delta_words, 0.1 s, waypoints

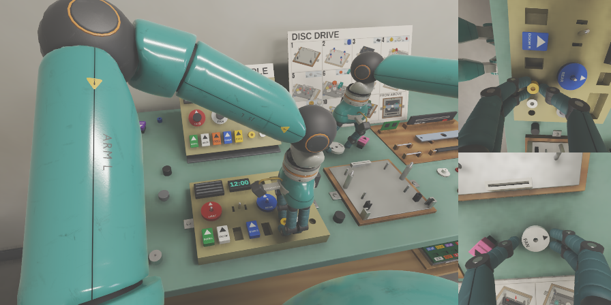R 324 495 592, 0 100 0, -99 0 -17, 48, tips 0 -33 146, 12 32 146, -12 32 147. L 123 471 317, -1 100 0, -19 0 98, 11, tips 0 14 145, 12 -14 146, -12 -13 147. Base. Camera 1319, 1 67 74, 100 -1 0

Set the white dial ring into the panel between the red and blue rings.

R down 3 near 1 tipaway 0 close 9t500505500i500495500m500495500 L right 0 open 5t500502500i500497500m500498500 B500500500
